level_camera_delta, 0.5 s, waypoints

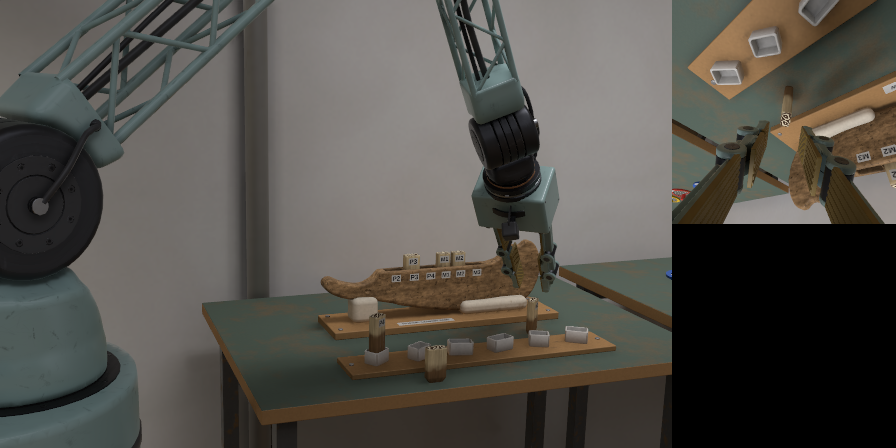R 351 402 1500, 29 79 54, -88 0 47, 40. Base. Camera 516, 0 20 98, 100 -1 0

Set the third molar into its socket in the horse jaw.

R507541514500501499500 B500500500
